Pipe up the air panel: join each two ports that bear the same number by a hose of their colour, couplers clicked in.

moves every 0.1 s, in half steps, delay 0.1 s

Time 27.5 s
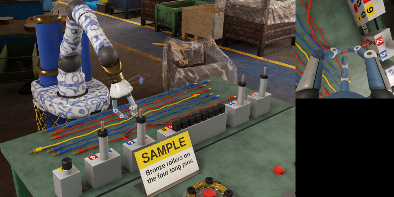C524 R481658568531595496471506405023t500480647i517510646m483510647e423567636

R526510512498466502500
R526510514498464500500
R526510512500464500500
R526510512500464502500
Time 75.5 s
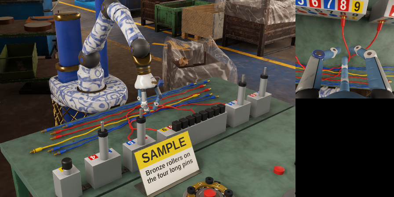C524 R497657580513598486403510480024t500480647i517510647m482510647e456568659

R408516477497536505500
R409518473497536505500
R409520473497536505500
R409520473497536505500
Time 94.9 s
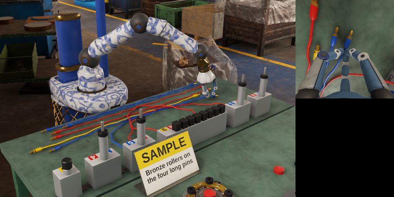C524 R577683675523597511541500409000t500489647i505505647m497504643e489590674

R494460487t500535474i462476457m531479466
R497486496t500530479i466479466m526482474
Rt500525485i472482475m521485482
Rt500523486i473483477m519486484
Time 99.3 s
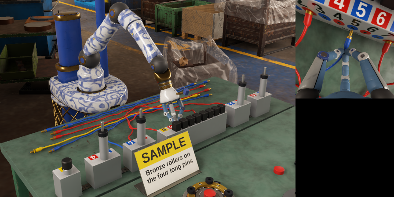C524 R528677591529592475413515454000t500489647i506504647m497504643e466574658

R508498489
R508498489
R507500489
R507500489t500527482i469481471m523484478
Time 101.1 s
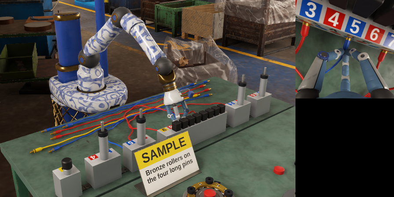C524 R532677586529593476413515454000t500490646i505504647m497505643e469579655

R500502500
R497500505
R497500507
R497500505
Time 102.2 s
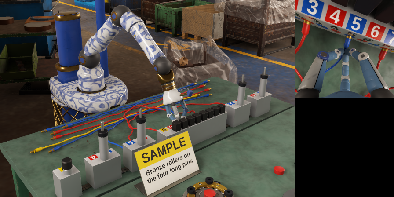C524 R532677587530592474413515454000t500489647i506504647m497505643e468577656

Rt500491500i512506500m485506504
Rt500490500i512507501m483507505
Rt500494501i508505502m485506505
Rt500499501i503502501m496502502
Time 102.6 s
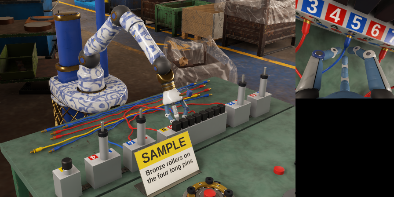C524 R531677587529592474413515454022t500480646i516509646m483510646e468577656

Rm501500500
R500498500t500501500m503499499
R500496500i499499500
R497476505
R493450509
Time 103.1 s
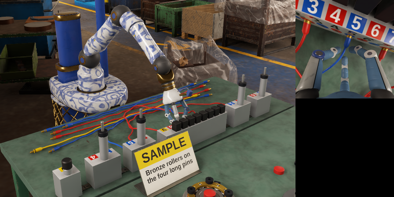C524 R531677587529592475413515454024t500480647i518510647m482510647e468577656

R481430525500506500500
R469420539500514502500
R450432546503522504500
R429452542503528506500
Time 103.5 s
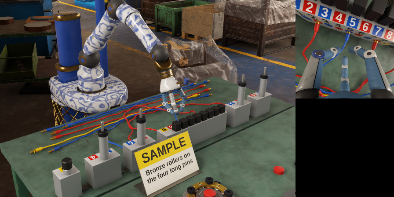C524 R527663592528592473411515458024t500480647i517510647m482510647e463569665

R412476521503532506500
R402496494503532506500
R399508474503532506500e470486502
R398514468503532506500
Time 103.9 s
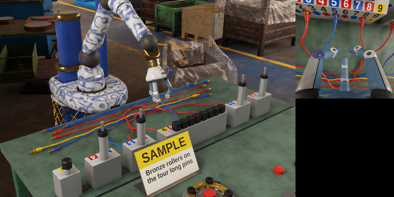C524 R509657597519593469403513479023t500480647i517510647m482510647e454562674

R400514466503530506500
R402514465503530506500
R402514465503532506500
R400514466503532506500
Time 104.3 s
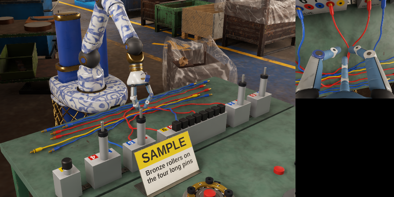C524 R490659590510594468401510500023t500480647i517510647m482510647e449560672

R402514465503530504500
R402516465503530504500
R402516465503532504500
R402514465503532504500
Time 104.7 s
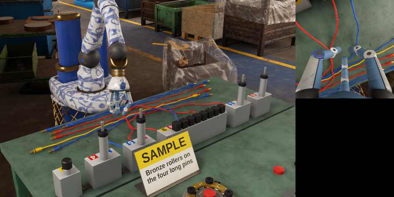C524 R465663582499595469404507527023t500480647i517510647m482510647e448561668

R402514465505530503500
R402514465505530503500
R402514464503530504500
R402516464503530504500
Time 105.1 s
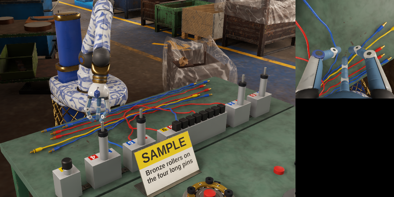C524 R443667574490596474413504549023t500480647i517510647m482510647e448564660

R404522467504532501500
R408530467504530501500
R425534472502522502500
R447534481500514502500
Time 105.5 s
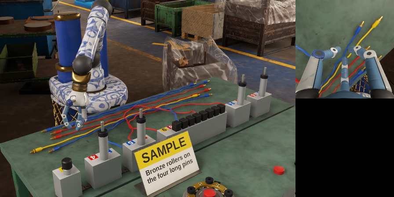C524 R424671568484597480425501566023t500480647i517510647m482510647e447570648

R471522492500508502500
R490510497
hold
hold
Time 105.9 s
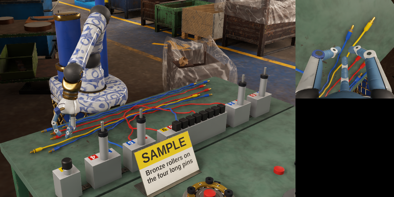C524 R413677564481597483432500573023t500480647i517510647m482510647e446574642

R491510493500496500500
R482524484500492500500
R481536482500490500500
R484542488498490500500
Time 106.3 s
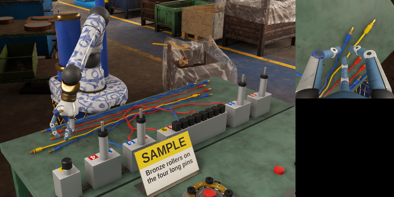C524 R412680562482597482430500571023t500480647i517510647m482510647e444576639

R491538495498492500500
R496526499
R500514500
hold
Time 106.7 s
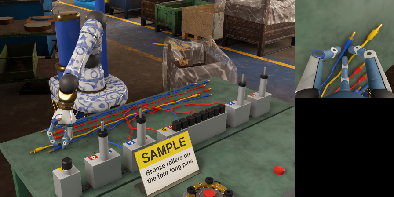C524 R409687561482597481426500567022t500480647i517510647m484509645e442579635

hold
Rm495502503
Rt500503500i497499500m497501503
R500506498t500505500i495498500m499499503
R500508498m500499502
Rt500505500i495497500m500499502
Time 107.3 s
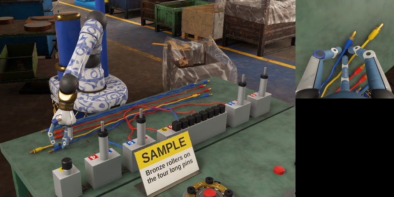C524 R409687561483597481426500567018t500482647i516509647m487509644e442579635

R498510500t500504500i495497500m500499502
R498510500t500504500i495497500m500499502
R498510500502500500500t500505500i495497500m501498502
Ri495496500
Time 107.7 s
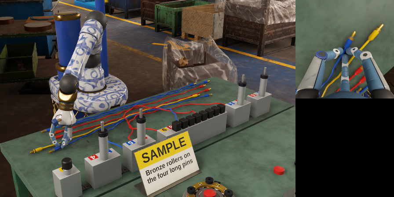C524 R410687560483596480426501567009t500487647i510507647m490507645e442579635

Rt500506499i494496499m502498501
Rt500505499i493495498m503497500
Rt500502499i494496498m499499500
Rt500520489i475485482m519487486
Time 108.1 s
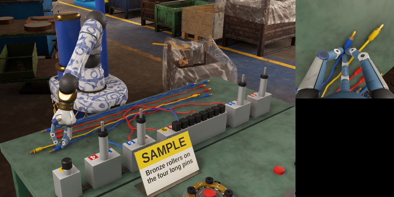C524 R410687560483597480426501567005t500488648i508505649m492506646e442579635

R498512500t500535474i460476456m536478463
R498500502t500544460i454472432m543474442
R498486502i454473433m538475448
R502466498t500543461
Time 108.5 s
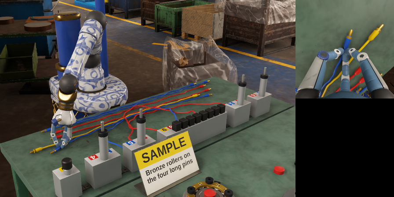C524 R410687560483597480426501567000t500489647i507504648m498504643e442579635

R505452495t500540467i456474443m535477456
R509452493t500536473i459476453m531479465
R513458490t500531479i463479463m527481474
R507476493t500526484i468482472m521484481
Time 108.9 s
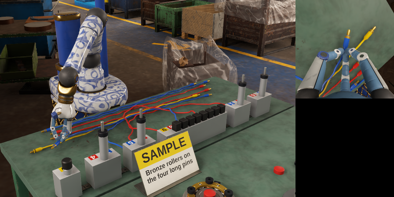C524 R411678560483597481426500567000t500489647i507504648m498505643e442576638

Rt500524485i470483474m519486483
hold
R500500500
R502498500500498500500
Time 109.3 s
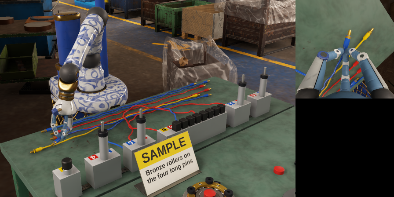C524 R412675559483597481426500567000t500489647i507504648m498505643e443576639

R511488494498486500500
R520478487496472501500
R526476484496466501500
R528480484496464499500
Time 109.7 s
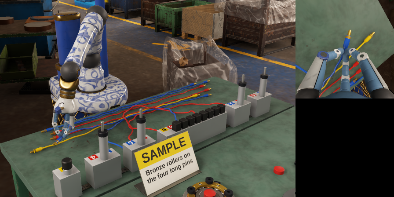C524 R414673557485596478419501559000t500489647i507504648m498505643e442574641

R528482482496466499500
R528486482496466499500
R532490481496466499500
R531492479496466499500
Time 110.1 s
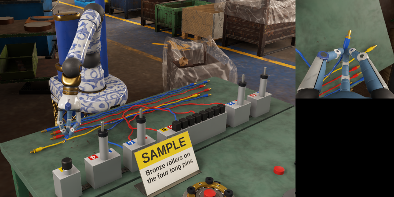C524 R421669553492596472406503535000t500489647i507504648m498505643e439572642

R531494479498466498500i470482474
R531498479497464496500
R531502477495464497500
R529504478495466497500
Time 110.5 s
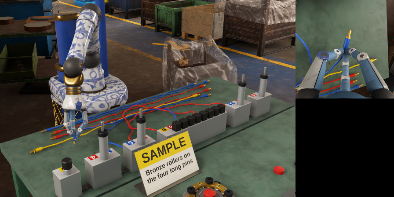C524 R427668549500595469401504512000t500489647i507504648m498505643e435572641

R531504477497466496500
R531506477497466496500
R529508478497466496500
R529510478497466496500
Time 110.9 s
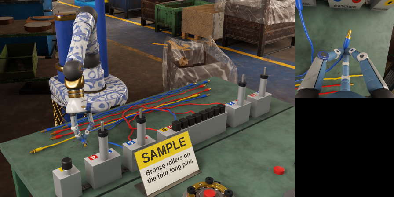C524 R435669544511594468401506485000t500489647i507504648m498505643e431575637

R531516473497470496500t500527484i468481471m522484481
R534522469497474496500t500525485i470482474m519486483
R532530469498484498500
R526532472
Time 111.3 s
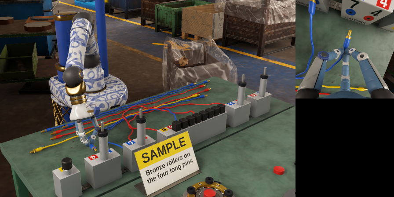C524 R443673537521593471409508460000t500489647i507504649m498505643e429581630

R516520484
hold
hold
hold
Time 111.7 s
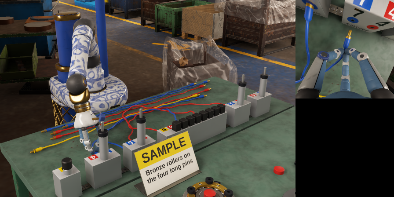C524 R446677534522593471410508458000t500489647i507504649m498505643e430586626

hold
R507498491500498500500
R514498482500496502500
R516500482
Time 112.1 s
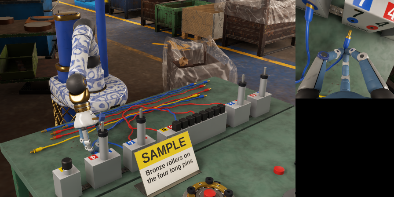C524 R446677534522593470410508458000t500489647i507504649m498505643e430586626

R512500486
R510500488
R508498487
R508500489
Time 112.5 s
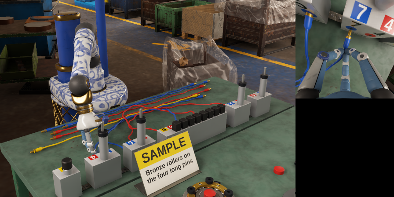C524 R450677530522593471410507456000t500489647i507504649m498505643e432590624

R507500489
R508498489
R511500490t500529481i465480467m524483477
R511500492t500532477i462477460m528480471
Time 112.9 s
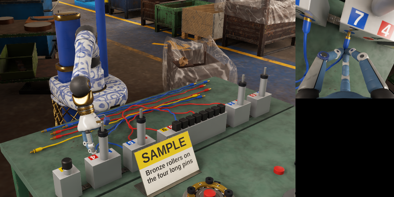C524 R451677528521593471410507456000t500489647i507504648m498505643e433592622

Rt500536473i459475453m531478465
Rt500539468i456474445m534477458
Rt500541463i454473437m537475451
Rt500543461i454473433m538475448
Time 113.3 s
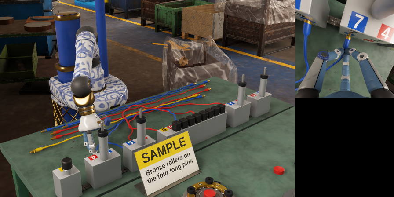C524 R452677527521593471410507456000t500489647i506504648m498505643e433593622

R509500493
R514500488
R522502483
R527502478
R525502478
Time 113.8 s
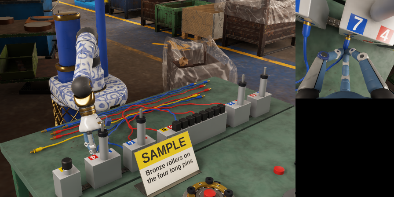C524 R452677526521594472410507457000t500490647i506505648m498505643e434595621

R524498482t500542462
R518498485
R516498488
R509500495
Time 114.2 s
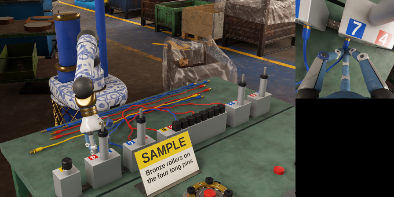C524 R453677525521594472410507457000t500490647i506505648m498505643e435597620

R500500502
R497500507
R497500505
R497498505
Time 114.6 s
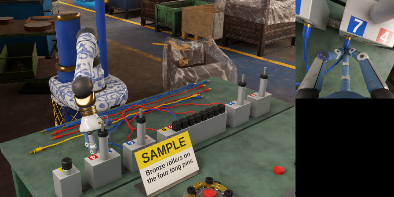C524 R453677526521593471410507456000t500490647i506504648m498505643e434594621

R498498502t500541464i455473438m537475452
Rt500537470i457475448m533477461
Rt500538469i456474445m534477459
Rt500539467i456474442m535476456
Rt500530477i464478460m527481471
R498498502t500509492i487492486m506493493
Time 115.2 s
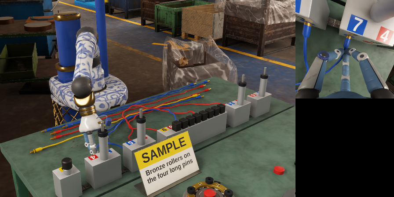C524 R452677526522593471410507456000t500490647i506504648m498505643e434593622

Rt500493500i508504498m488504503
Rt500491500i511506498m484506504
Rt500491501i512507500m482507506
Rt500495501i507504501m487505504
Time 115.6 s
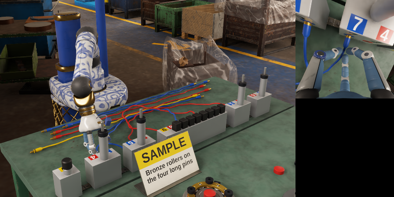C524 R452677526522593471410507456016t500482646i513508645m488508645e433593622

Rt500499500i502501501m497501501
Rt500501500m501499500
R500498500m503499499
R500494500
R497472505
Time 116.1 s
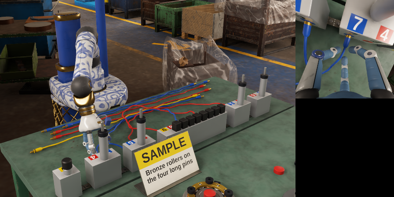C524 R452677526522593471410507456024t500480647i517510647m482510647e433593622

R492446511500498500500
R478428527502492500500
R468422545502486502500e469442541
R471432567500480502500
